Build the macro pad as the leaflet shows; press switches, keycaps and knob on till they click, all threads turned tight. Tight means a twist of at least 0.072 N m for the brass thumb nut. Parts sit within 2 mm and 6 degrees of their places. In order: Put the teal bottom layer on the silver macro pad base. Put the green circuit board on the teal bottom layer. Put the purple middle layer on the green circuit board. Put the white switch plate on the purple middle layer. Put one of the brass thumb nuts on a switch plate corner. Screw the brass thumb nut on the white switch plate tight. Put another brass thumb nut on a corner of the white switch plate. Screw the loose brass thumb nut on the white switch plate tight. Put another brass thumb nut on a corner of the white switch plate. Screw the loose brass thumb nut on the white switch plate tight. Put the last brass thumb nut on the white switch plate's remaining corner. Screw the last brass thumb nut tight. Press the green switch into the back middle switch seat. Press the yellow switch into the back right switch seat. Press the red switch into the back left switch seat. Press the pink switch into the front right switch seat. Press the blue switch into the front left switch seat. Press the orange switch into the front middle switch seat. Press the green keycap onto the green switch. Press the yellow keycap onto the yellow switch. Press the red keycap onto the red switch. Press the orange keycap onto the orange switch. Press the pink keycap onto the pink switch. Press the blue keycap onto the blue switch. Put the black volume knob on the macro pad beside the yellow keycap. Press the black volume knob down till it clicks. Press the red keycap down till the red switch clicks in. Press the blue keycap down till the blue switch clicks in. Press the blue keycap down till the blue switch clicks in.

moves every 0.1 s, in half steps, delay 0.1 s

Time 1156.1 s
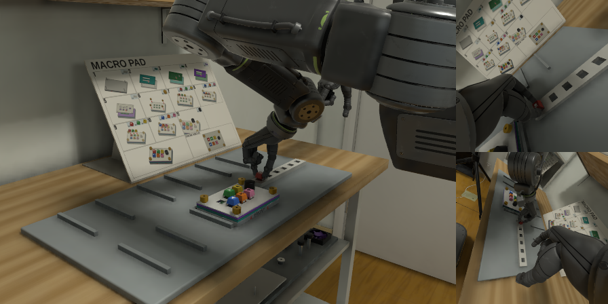C517 R564550496500600500404500471040t512503604i512575605m505537562r492534555l482532550e660510500 L520578469500600500578500438005t512473605i513449606m505463562r491466555l482467549e491498408

Lt501487495i502512495
Lm500500497r500500497
Lm500500497l501500498
Lt502489497r500500498
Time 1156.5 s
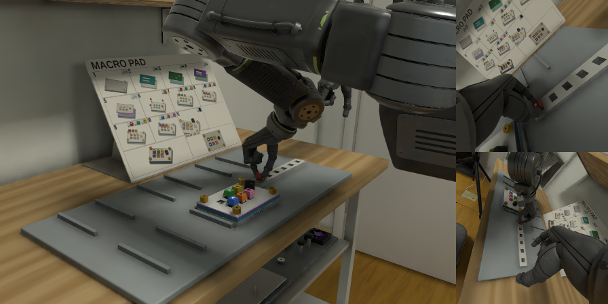C517 R564550497500600500404500471040t512503604i512575605m505537562r492534555l482532550e660510500 L520578469500600500578500438003t512472604i513450605m505463559r491466553l482467548e491498408

Lm500500497r500500498l500500498
hold
Lm500500498r500500498l500500498
Lt501488496m500500498r500500498
Lm500500498l501501500
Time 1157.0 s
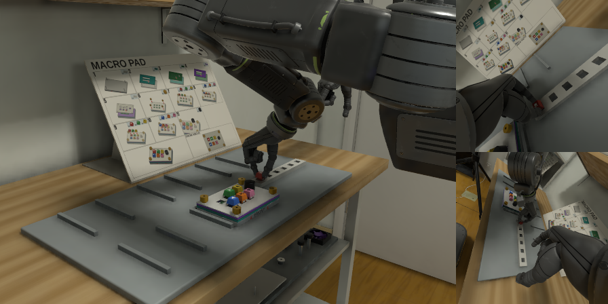C517 R564550497500600500404500471040t512503604i512575605m505537562r492534555l482532550e660510500 L520578469500600500578500438004t513472604i513450605m505463556r492467550l482467545e491498408

hold
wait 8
L500494498e504492503
L500488498e509478506
L500480498e509468504
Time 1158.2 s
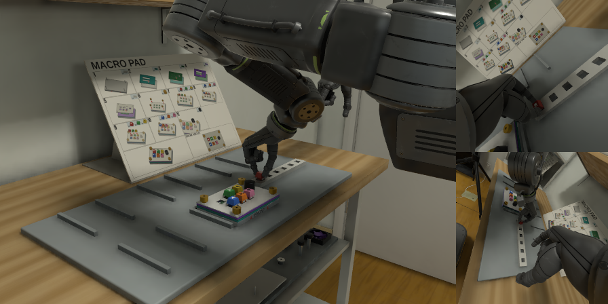C517 R564550497500600500404500471040t512503604i512575605m505537562r492534555l482532550e660510500 L520578469500600500578500438003t513472604i513450605m505463554r492467549l482468545e491497408

L501472496e508460500
L496454489e500454488
L487440473
L470446443
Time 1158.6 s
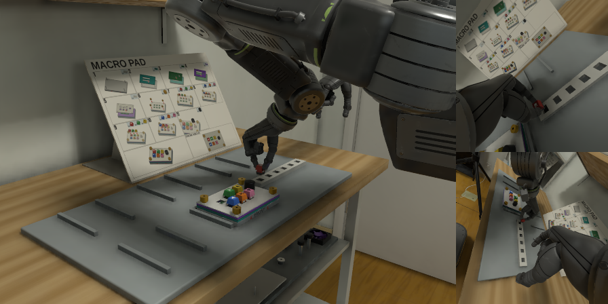C517 R564550497500600500404500471040t512503604i512575605m505537562r492534555l482532550e660510500 L520572469500600500578500438003t513472604i513450605m505463554r492467549l482468545e492491408

L452462413
L442482393e455456410
L435492385e462450405
L435498383e465458399
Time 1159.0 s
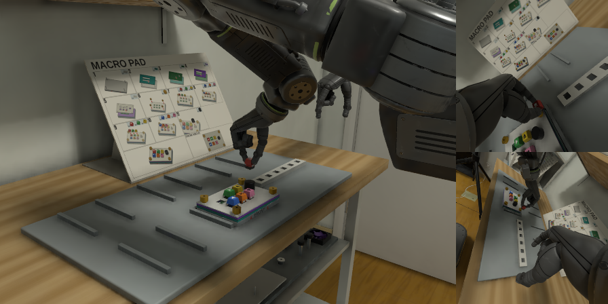C517 R564550496500600500404500471040t512503604i512575605m505537562r492534555l482532550e660510500 L512566455500600501578501438003t513472604i513450605m505463554r492467549l482468545e485484396

L437502384e457486386
L445512395498500500500e458508390
L452522411
L470530443
